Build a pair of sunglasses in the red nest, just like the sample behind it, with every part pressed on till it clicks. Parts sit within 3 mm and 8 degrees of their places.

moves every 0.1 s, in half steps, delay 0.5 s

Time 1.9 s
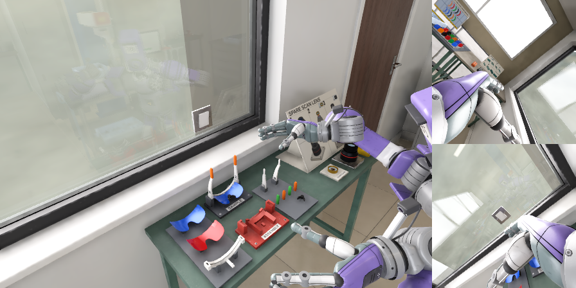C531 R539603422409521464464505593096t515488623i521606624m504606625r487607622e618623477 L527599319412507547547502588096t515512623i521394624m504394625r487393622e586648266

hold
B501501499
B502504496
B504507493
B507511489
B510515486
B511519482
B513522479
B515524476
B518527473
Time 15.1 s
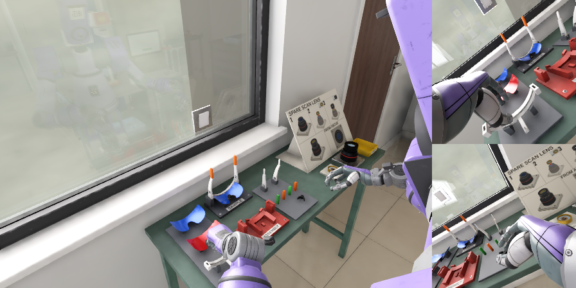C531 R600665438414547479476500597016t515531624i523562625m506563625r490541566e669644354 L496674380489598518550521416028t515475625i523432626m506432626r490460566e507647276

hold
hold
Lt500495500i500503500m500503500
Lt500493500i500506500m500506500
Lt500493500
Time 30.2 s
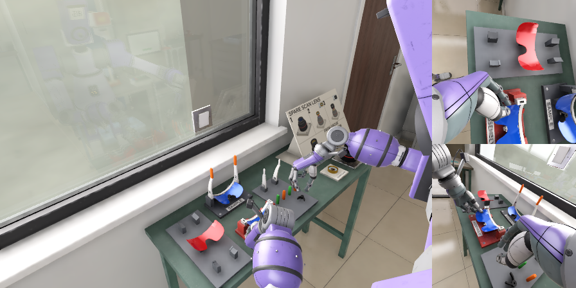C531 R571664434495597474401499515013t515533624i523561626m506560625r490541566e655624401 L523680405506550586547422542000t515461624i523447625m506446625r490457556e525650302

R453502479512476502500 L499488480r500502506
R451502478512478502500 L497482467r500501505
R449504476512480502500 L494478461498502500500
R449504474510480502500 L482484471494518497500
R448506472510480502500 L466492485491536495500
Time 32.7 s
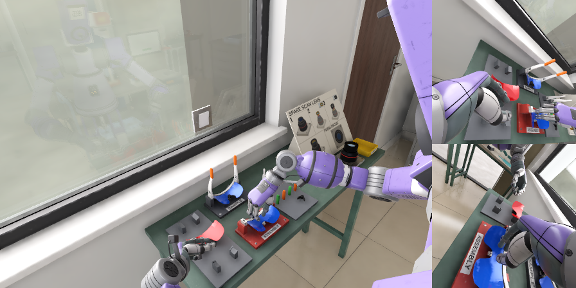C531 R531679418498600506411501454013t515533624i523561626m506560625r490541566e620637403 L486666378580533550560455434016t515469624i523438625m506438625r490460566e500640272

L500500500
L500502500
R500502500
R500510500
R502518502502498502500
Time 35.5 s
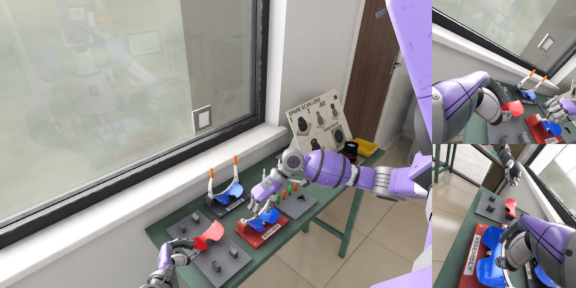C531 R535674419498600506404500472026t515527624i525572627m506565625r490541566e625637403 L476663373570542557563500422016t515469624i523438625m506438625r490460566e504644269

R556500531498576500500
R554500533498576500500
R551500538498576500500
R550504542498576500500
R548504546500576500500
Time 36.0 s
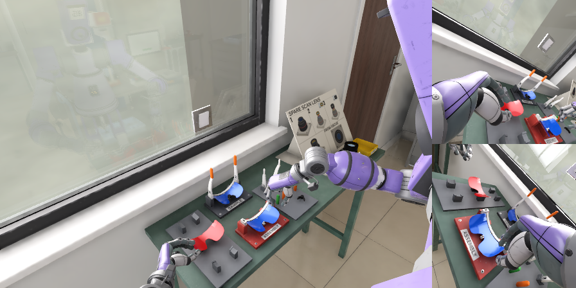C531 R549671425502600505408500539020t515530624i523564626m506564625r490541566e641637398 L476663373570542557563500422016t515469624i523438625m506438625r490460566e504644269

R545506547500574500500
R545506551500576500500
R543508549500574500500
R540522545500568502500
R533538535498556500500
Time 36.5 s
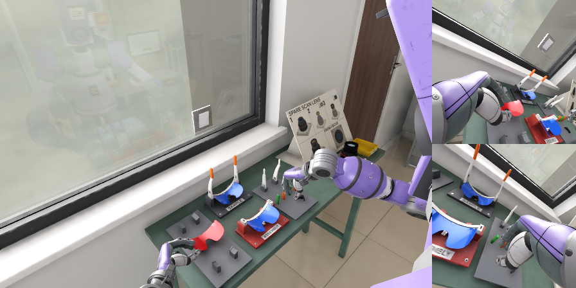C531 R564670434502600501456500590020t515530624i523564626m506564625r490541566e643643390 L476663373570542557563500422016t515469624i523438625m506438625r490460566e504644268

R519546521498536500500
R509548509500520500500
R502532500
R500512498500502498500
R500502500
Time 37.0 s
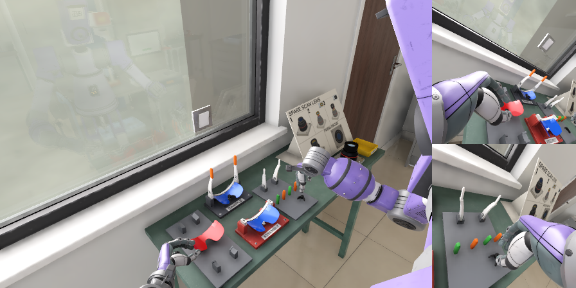C531 R576674447500600500520500598020t515530624i523564626m506564625r490541566e634649387 L476663373570543557563500422016t515469624i523438625m506438625r490460566e504644268

hold
R500502500500498500500
R499510504500494502500
R501520506500490502500e516496500
R503528505e514498498
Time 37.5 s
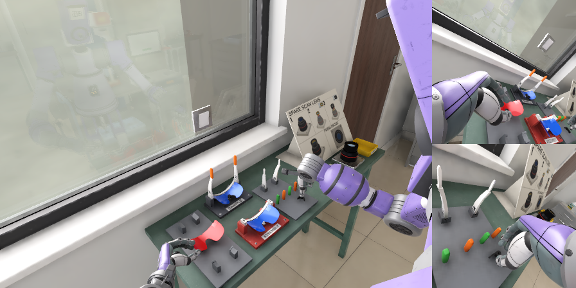C531 R578681449501600500534500594020t515530624i523564626m506564625r490541566e631651385 L476663373570542557563500422016t515469624i523438625m506438625r490460566e504644268

R502530502
R500522500
hold
hold
hold
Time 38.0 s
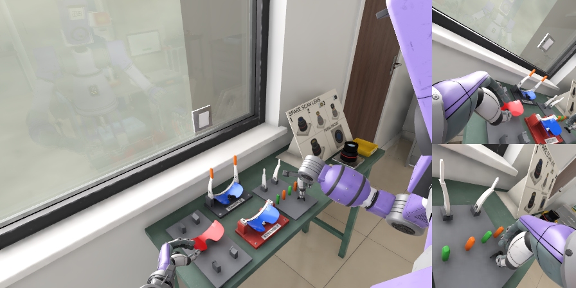C531 R578684450500600500529500596020t515530624i523564626m506564625r490541566e632651385 L476663373570542557563500422016t515469624i523438625m506438625r490460566e504644268

Rt500504500i500494500m500495500
hold
Rt500505500i500493500m500495500
Rt500505500i500493500m500495500
Ri500493500m500495500
Rt500500499i500493499m500500499
Rt500504498i500498498m500498498r500500499
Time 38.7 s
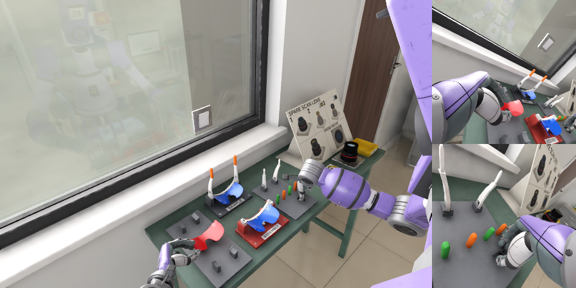C531 R578687450500600500529500596018t515530624i523564626m506563625r490541566e633651384 L476663373570542557563500422016t515469624i523438625m506438625r490460566e504644269

Rt500507498m500497498r500500497
R498490500t500506499i500502500
R498468500500498500500t500504499m500497499r500500497
R491452493500488500500i499499500r500500497
R483450481500474498500
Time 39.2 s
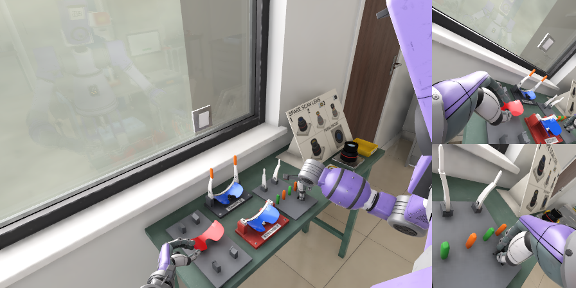C531 R578687450500600500529500596006t515535625i524553626m506557626r490541566e633651384 L476663373570542557563500422016t515469624i523438625m506438625r490460566e504644269

R469452467500458498500i499498499r500501498
R458458457500446500500
R445466447500440500500t500504499e521484511
R434480441500440500500t500505499r500500499e508488511
R427490436500442500500e495494509
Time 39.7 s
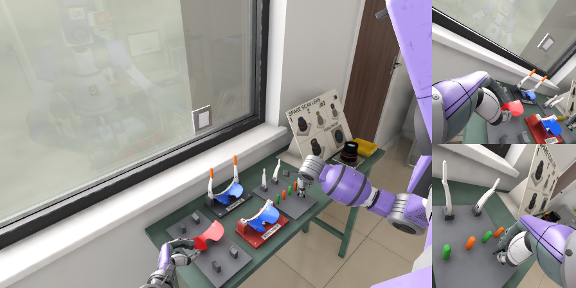C531 R577682449500600500526500597005t515536624i524555626m506558625r490541562e633650385 L476663373570542557563500422016t515469624i523438625m506438625r490460566e504644268

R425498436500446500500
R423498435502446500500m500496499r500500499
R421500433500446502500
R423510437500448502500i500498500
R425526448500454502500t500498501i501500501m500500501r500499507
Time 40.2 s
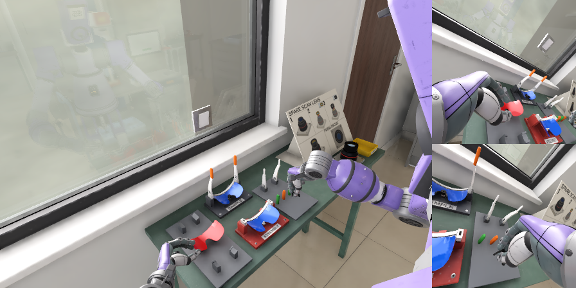C531 R564672437501600501477499597005t515536624i523554625m506558625r490542560e637647388 L476663373570542557563500422016t515469624i523438625m506438625r490460566e504644269

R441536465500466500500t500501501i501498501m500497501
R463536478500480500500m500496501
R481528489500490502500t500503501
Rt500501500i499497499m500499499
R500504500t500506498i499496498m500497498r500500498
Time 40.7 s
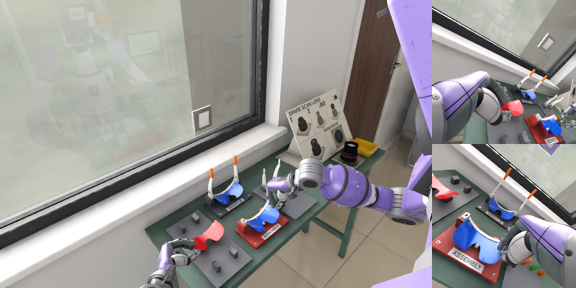C531 R544672420501600503433498574000t515540623i523553625m506554624r490542559e631647390 L476663373570542557563500422016t515469624i523438625m506438625r490460566e504644269

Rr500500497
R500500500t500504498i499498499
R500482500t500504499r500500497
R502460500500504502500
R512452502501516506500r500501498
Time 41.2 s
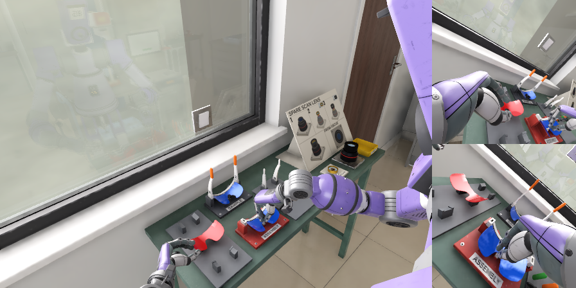C531 R534679415500600503421498561000t515541625i524551626m506551626r490541566e626649389 L476663373570542557563500422016t515469624i523438625m506438625r490460566e504644269

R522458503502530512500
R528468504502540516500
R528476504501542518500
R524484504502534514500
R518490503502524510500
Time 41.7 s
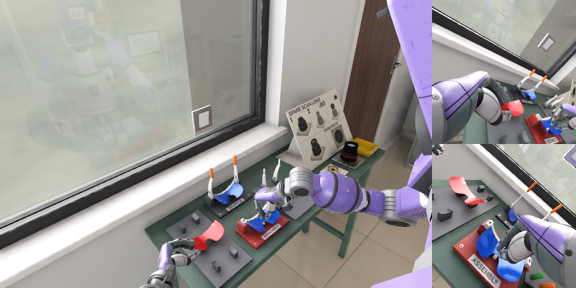C531 R534675415499600503422497562000t515541624i523551625m506550625r490541562e626648389 L476663373570542557563500422016t515469624i523438625m506438625r490460566e504644269

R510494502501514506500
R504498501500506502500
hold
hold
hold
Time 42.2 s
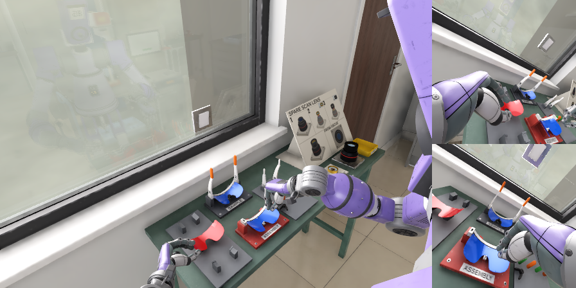C531 R541667416486599507446487583000t515542624i523551625m506550625r490541561e630652383 L476663373570542557563500422016t515469624i523438625m506438625r490460566e504644269

Rt500501500i500502501m500497498
Rt500487503i502517504m499491489
Rt499471503i499533503m498487472r500499502
Rt498458500i493546498m498492459r500499504
Rt501465498i493533497m501501464r500499505
Rt501472496m502506478
Ri496513496m501502494
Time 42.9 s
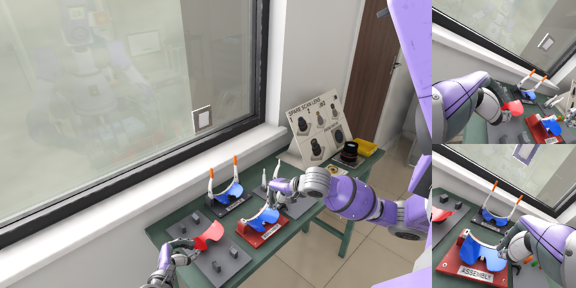C531 R542666416484598508452485587000t515541624i523551626m506550625r490541561e630653381 L476663373570542557563500422016t515469624i523438625m506438625r490460566e504644269

Rm501502497
Rt500497499i498505498
Rm500501498
R500500500500502500500t500507501i500492501
R504500501502508502500t500513501i500486501
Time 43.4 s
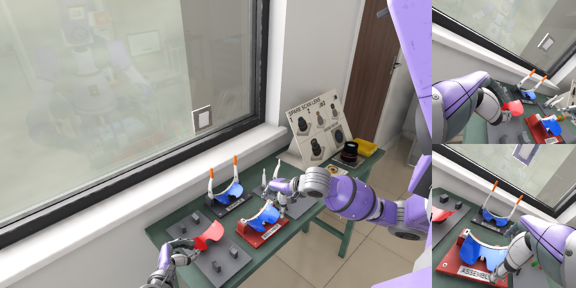C531 R542666416484598508452485587059t515496625i518598626m506542577r490540566e630653381 L476663373570542557563500422016t515469624i523438625m506438625r490460566e504644269

R508502503501514506500t500515501i500484501
R511502506500522510500t500512500i500486500
R513502506502528512500t500512500i500486500
R515504506502530512500t500514500i500487500
R517504507502530512500t500513500i500487500
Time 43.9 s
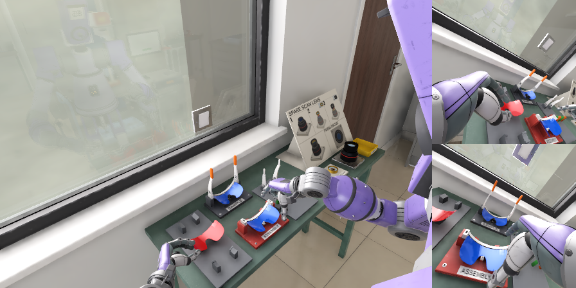C531 R542666416484598508453485587065t515492624i515600625m506544574r490540566e630653381 L476663373570542557563500422016t515469624i523438625m506438625r490460566e504644269

R517504509502530512500t500511500i500488500
R515504508502530514500t500509500i500489500
R515504506502532514500t500509500i500490500e494510471
R515504506502532512500t500510500i500496500
R515504506502530512500t500509500i500496500
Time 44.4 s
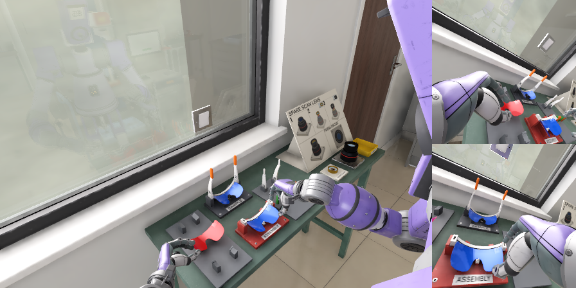C531 R545667418477596514476480595032t515513624i515577625m506544574r490540566e630656374 L476663373570542557563500422016t515469624i523438625m506438625r490460566e504644269

R515504506502530512500t500503499i500495499r500500499
R515504506502530512500t500499500i499500500r499500500
R513504506502530512500t500501500i500499500
R513506506502532512500t500506499i500497499m500500499r500500499e485506479
R513506506502530512500t500502500i500499500m500500501r501500500e492502497
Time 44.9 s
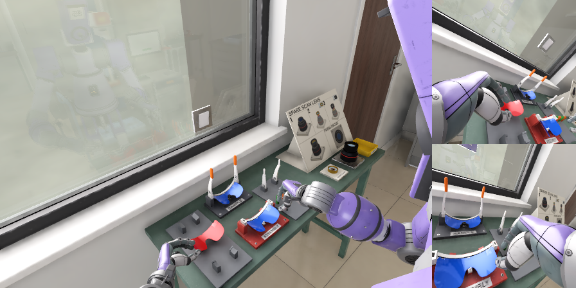C531 R549668420470592523507478597010t515528625i516563625m506543574r490540566e629659366 L476663373570542557563500422016t515469624i523438625m506438625r490460566e504644269

R513506508502530514500t500502500i500498500m501500500e493500503
R513508510502530514500t500498501i500503501m500500501r500500501e488502498
R513508508502532514500t500499500i500501500e488500502
R511510508500530512500e489500506
R511510510500530512500e482502497
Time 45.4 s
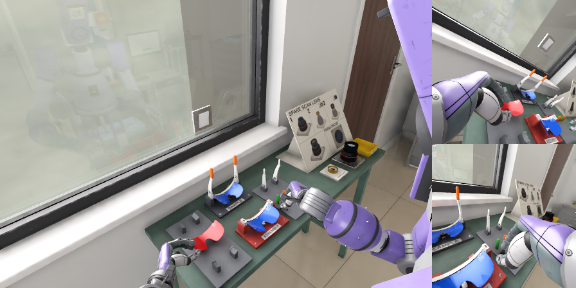C531 R553669422467588534537479590003t515533624i516559625m506543574r490540565e625662358 L476663373570542557563500422016t515469624i523438625m506438625r490460566e504644269

R511514508500530512500e478504486
R511514510502532512500
R508516511502530512500
R508522511502530512500
R508528513502530512500
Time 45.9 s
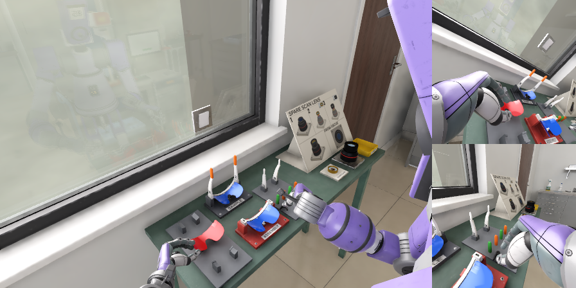C531 R557671425467583546566485574005t515532624i516560625m506543575r490540566e622662359 L476663373570542557563500422016t515469624i523438625m506438625r490460566e504644269

R506530515502532514500
R504528515502528512500
R502522510501522508500
R501516506499516506500
R502508502
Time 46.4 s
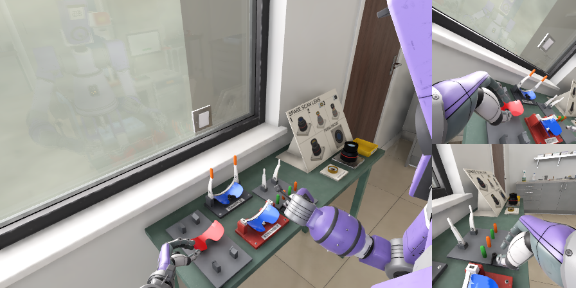C531 R559675428472578555584492554005t515532624i516560625m506544575r490540566e616663355 L476663373570542557563500422016t515469624i523438625m506438625r490460566e504644269

hold
R500500500
hold
R500502502
R499510504
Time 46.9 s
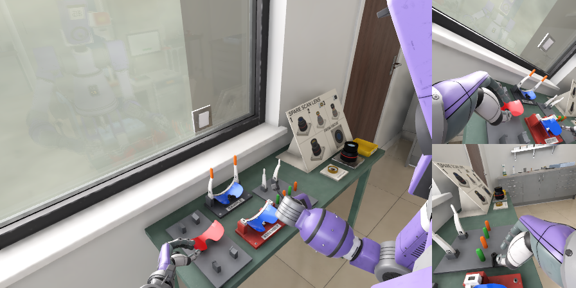C531 R560681431477576561593500536005t515532624i516560625m506544575r490540566e609662353 L476663373570542557563500422016t515469624i523438625m506438625r490460566e504644269

R499518506502500502500
R499520508e505500507
R497520508500500500500
R497520506
R499518504
R500510502
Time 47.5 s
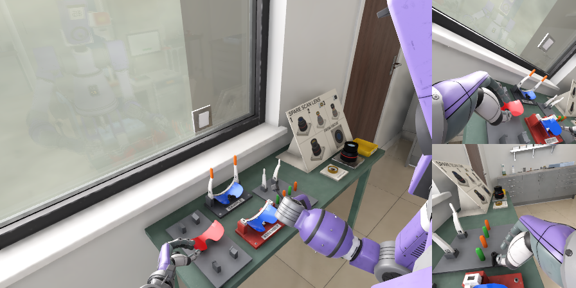C531 R560683432477576561593500536005t515532624i516560625m506544575r490540566e609662353 L476663373570542557563500422016t515469624i523438625m506438625r490460566e504644269

Rt500501500
Rt500502500
Rt500505499i500497499m500500497r500500498
Rt500504499r500500497
Rm500500497
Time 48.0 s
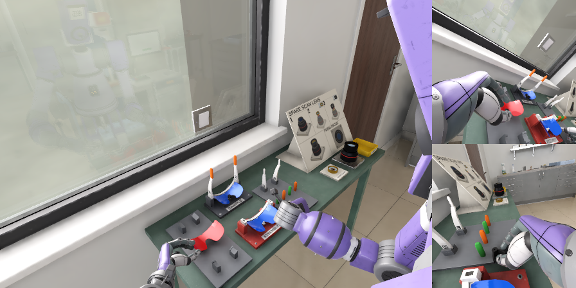C531 R560688434476575562593500536005t515531624i516560625m506544575r490540566e609662354 L476663373570542557563500422016t515469624i523438625m506438625r490460566e504644269

R502498502t500504499m500500497r500500497
R502494502t500505499i500499500m500500497
R502488502m500500497r500500497
R500480500t501506498i500498499m500500497r500501497
R498476500t501505498i501496499m500500497
R498474500t500496501i499505502m500499500r500501500
